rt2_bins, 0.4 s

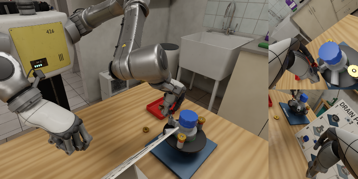R 601 -178 132, 0 0 -100, 90 43 0, 23, tips 15 24 122, 17 78 124, 7 47 80, -11 44 71. L 729 121 128, 0 0 -100, -14 -99 0, 5, tips 17 -36 122, 18 -67 124, 7 -47 76, -11 -44 68. Base. Camera 899 -278 477, -55 65 -53, 76 65 0

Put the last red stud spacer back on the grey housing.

0 128 128 128 128 128 128 200 128 128 128 128 128 128 128 128 128 128 128 128 128 128 123 128 128 128 251 128 128 128 128 128 128 128 128 128 128 128 128 128 128 128
